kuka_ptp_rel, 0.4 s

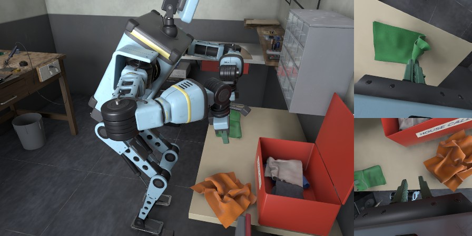R joints 110 83 -74 128 -87 75 43, 429 -333 152, 21 25 -94, 6 -97 -24, 30. L joints 114 12 -90 107 77 -100 101, 431 13 83, 11 15 -98, -13 98 14, 3. Torso joints 339. Base. Camera 430 -1146 672, -19 85 -49, 97 22 0

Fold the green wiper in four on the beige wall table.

R: PTP_REL {A1 0.21, A2 -0.07, A3 0.17, A4 0.06, A5 0.12, A6 0.25, A7 0.15}
L: PTP_REL {A1 3.73, A2 -8.97, A3 -4.78, A4 -9.95, A5 4.25, A6 1.09, A7 -0.03}
L: GRIP(0.0)
SET_torso({t1 -1.4})
